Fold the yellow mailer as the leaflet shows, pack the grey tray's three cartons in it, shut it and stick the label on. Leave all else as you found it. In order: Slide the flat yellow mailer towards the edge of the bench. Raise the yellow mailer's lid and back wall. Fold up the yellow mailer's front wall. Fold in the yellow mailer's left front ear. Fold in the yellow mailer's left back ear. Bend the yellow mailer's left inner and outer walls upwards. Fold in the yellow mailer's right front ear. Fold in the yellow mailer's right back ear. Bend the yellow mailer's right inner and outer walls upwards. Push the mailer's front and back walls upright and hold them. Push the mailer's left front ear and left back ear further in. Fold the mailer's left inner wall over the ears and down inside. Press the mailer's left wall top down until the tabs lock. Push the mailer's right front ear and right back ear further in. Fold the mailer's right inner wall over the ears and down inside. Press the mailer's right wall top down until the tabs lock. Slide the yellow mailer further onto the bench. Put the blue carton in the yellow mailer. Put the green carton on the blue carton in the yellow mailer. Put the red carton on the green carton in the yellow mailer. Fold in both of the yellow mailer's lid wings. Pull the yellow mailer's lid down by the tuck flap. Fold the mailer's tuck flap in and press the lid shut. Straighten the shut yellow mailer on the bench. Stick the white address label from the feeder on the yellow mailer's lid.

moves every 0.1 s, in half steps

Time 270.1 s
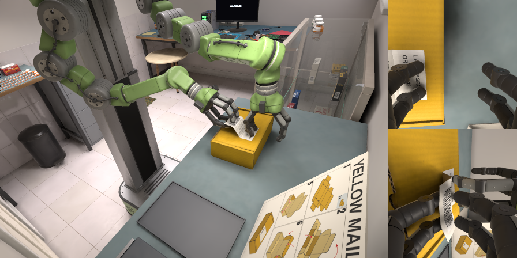C537 R523607402574547452539412475009t518484646i518509646m482510646r482486646e401588433 L549612387510599494586489450070t518543646i518458646m482457646r482542646e498550453

R497500502t500499500
R492500506 Li500493501
R487500510
R484500509
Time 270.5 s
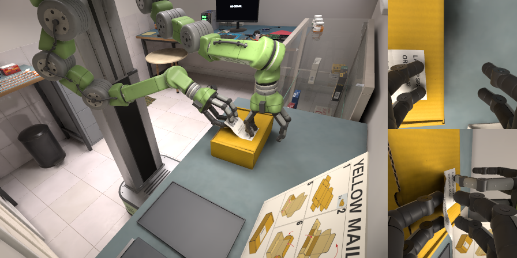C537 R522607403574547453540412475010t518483646i518509646m482510646r482485647e399588433 L549612387509599494586489450070t518543646i518457646m482457646r482542646e498550453

R484498509i500508501m500507501r500498500 Li500493501m500496501
R484500509t500495500i500512501m500512501r500494500
R484500509
R484500509
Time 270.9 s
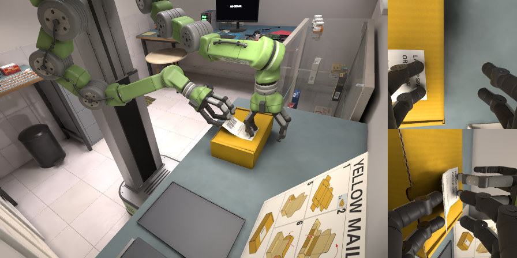C537 R519607405575547453539412475023t518480646i518519647m482519647r482481647e396587433 L549612387509599494586489450070t518543646i518457646m482457646r482542646e498550453

R484500509
R484498509
R489500509 Li500492501
hold
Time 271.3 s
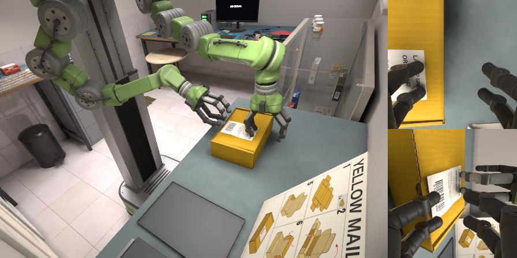C537 R515607407575547453539412475027t518478646i518521647m482522647r482479647e392587433 L549612387509599494586489450070t518543646i518457646m482457646r482542646e498550453

hold
R500500500
hold
R494492482506500508500
R481476452514502522500
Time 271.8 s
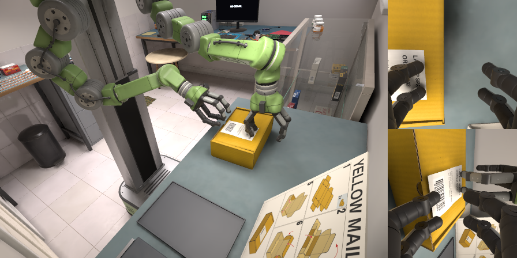C537 R515607405574549453541413473027t518478646i518521647m482522647r482479647e393587433 L549612387509599494586489450070t518543646i518457646m482457647r482542646e498550453

R473462425519500531500t500495500i500506500m500505500r500494500
R478458411519500531500t500489500i500511500m500511500r500488500
R483460405518500527500t500484500i500516500m500516500r500484500 L490524510
R485460405517500525500t500482500i500518500m500518500r500482500 L478524517
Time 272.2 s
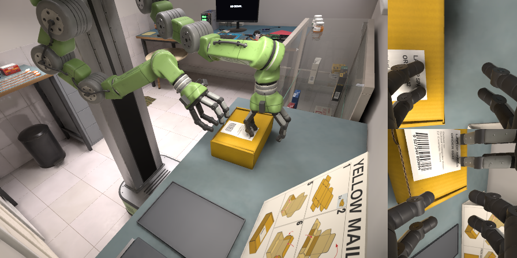C537 R510599388561569461558428463046t518468647i518530647m482531647r482469647e401580432 L549612387510599494586489450069t518543646i518458647m482458647r482542646e498551453

R484458407517500525500t500484500i500518500m500517500r500483500e575472460 L467524523502500499500
R482452408514500522500t500489500 L461524525i500489501m500493501
R482450408511500521500e577470439 L459524526501500502500m500492501
R481454409511502521500 L461524528i500488501m500491501
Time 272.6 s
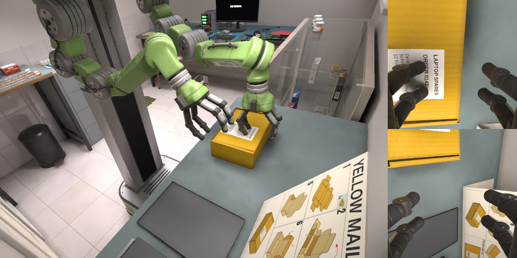C537 R506590368549582470569443456079t518452647i518547647m482547647r482453647e416574422 L543613390509599494586489450068t518543646i518459647m482460647r482542646e493558457

R485462428511502517500 L462524526501500502500m500490501
R492480466e525480471 L462524526i500486501
L459526529502500503500i500484500m500488500
L457526530i500483500m500487500
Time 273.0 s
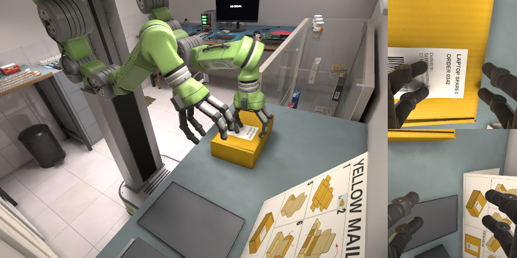C537 R504586358542587474573450453080t518452647i518548647m482547647r482453647e423569415 L536613394507600495586491450066t518543646i518461647m482461647r482542646e489563461

L459524529501500502500i500482500m500487500
L463522528503500500500m500489500
L471522522
L484520515500500500500
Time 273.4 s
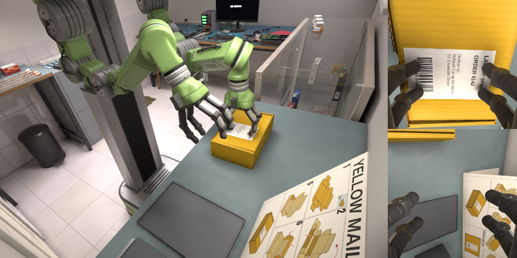C537 R504585358542587473573450453080t518452647i518548647m482547647r482453647e423569415 L530614398506600497586493450074t518543646i518453646m482454646r482542646e485567464

L493500513499500498500i500491501m500494501
L500462520498500494500m500496501
L513434533496500491500t500506500i500488499m500494500r500507500
L527430555494500492500t500512500i500495499r500513500
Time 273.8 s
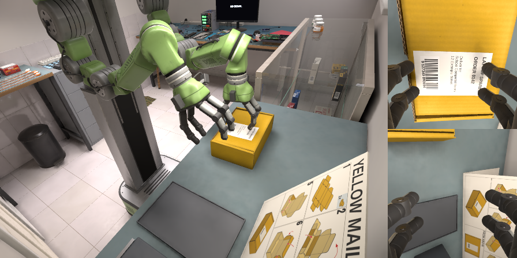C537 R504586358542587473573450453080t518452647i518548647m482547647r482453647e423569415 L530607402508600496586491450084t518544646i518444647m482448647r482544646e484567467

L536444570495500494500t500512500i500499499
L546454576496500495500i500503500r500508500e512502539
L548458576498500494500e517500535
L548460576499500496500
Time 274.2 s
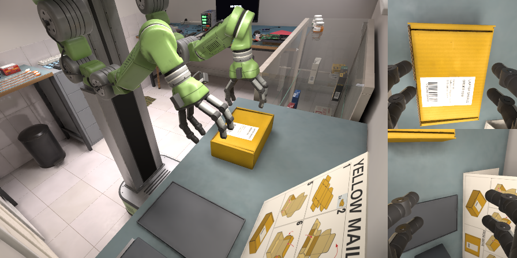C537 R504585358542587473573450453080t518452647i518548647m482547647r482453647e423569415 L539597417513599492585485450096t518556646i518443646m482444647r482555647e486567475

L544460574499500496500
L543460576498500494500
L543460576498500494500
L543460576498500497500
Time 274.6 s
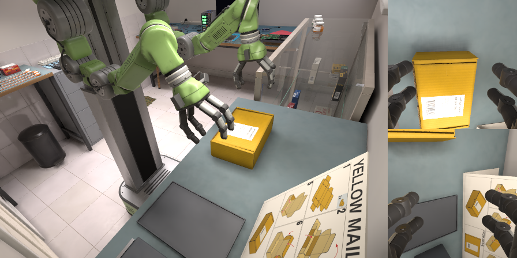C537 R504585358542587473573450453080t518452647i518548647m482547647r482453647e423568415 L549588432516598490585481450096t518556646i518444646m482444647r482556647e489565483

L535468559498500497500
L517484529
hold
hold
